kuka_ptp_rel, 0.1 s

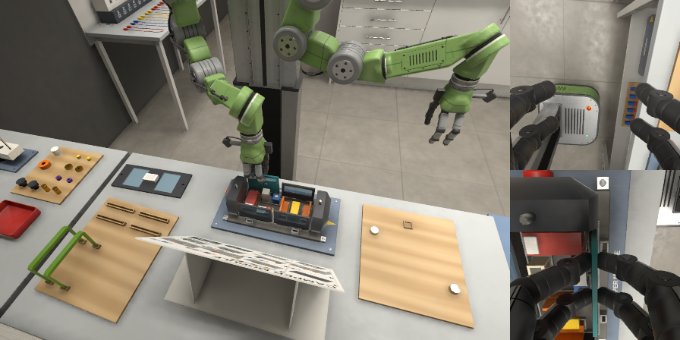R joints -43 -15 61 63 133 134 -6, 374 96 119, 0 6 -100, -100 -1 -1, 0, tips 19 -8 146, 18 8 146, -18 7 146, -18 -8 146. L joints 80 -22 85 52 118 150 -140, 150 590 200, 0 0 -100, 100 5 0, 69, tips 18 43 147, 18 -42 146, -18 -42 147, -18 42 146. Torso joints 826. Base. Camera 909 287 776, -63 -23 -74, -28 96 -6

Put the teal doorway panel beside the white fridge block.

R: PTP_REL {A1 0.15, A2 0.02, A3 -0.22, A4 0.04, A5 0.42, A6 -0.21, A7 -0.17}
L: GRIP(69.5)
